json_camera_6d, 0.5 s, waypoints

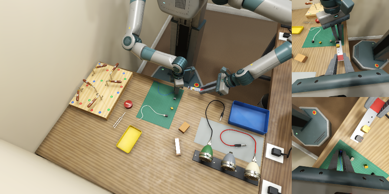R 199 -40 1228, 7 52 85, 7 85 -52, 17. L 344 -42 1140, -59 24 77, 30 -82 48, 23. Camera 1056, -8 -52 -85
{"right": {"position": [0.199, -0.040, 1.228], "rotation": [0.995, -0.100, -0.023, 0.073, 0.849, -0.524], "gripper": 0.017}, "left": {"position": [0.344, -0.042, 1.140], "rotation": [-0.749, -0.516, -0.416, 0.300, -0.823, 0.481], "gripper": 0.023}}

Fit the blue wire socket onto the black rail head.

{"right": {"position": [0.201, -0.040, 1.227], "rotation": [0.995, -0.093, -0.027, 0.066, 0.851, -0.521], "gripper": 0.017}, "left": {"position": [0.343, -0.042, 1.140], "rotation": [-0.748, -0.517, -0.417, 0.301, -0.823, 0.481], "gripper": 0.000}}
